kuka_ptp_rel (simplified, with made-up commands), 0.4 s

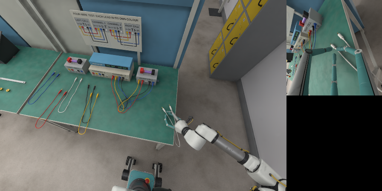R joints 102 73 -95 133 -126 39 40, 571 -108 35, 65 48 -59, -47 -35 -81, 18, tips 0 -15 200, 14 7 200, -13 8 200. Torso joints 189. Base. Camera 231 4 888, 47 10 -88, 20 -98 -1

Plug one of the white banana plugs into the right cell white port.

PTP_REL {A1 1.22, A2 -1.19, A3 -2.26, A4 -1.64, A5 0.24, A6 -1.78, A7 -0.89}
GRIP(18.2)
